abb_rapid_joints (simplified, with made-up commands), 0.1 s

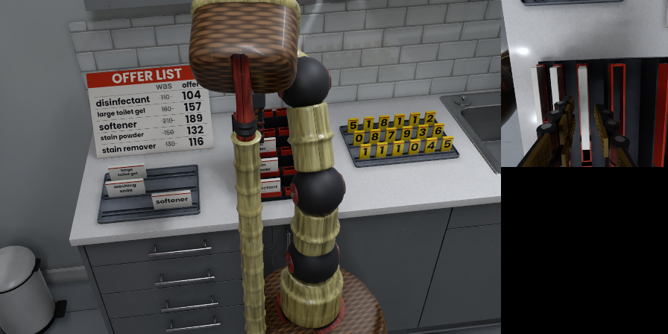R joints 12 -1 19 95 0 66 -81, 527 -100 194, 1 0 -100, 93 -35 1, 26. Torso joints 150. Base. Camera -664 486 1142, 70 -33 -63, -45 -89 -3
MoveAbsJ [11.7,-1.1,18.6,95.3,0.4,66.4,-81.0], v10, fine, tool0;
g_MoveTo 26.4;
Set_torso [150.0];
Set_base [0.0,0.0,0.0];

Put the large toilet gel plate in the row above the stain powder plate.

MoveAbsJ [8.3,0.5,16.5,91.7,0.3,70.7,-77.7], v300, fine, tool0;
Set_base [0.2,-0.1,0.0];
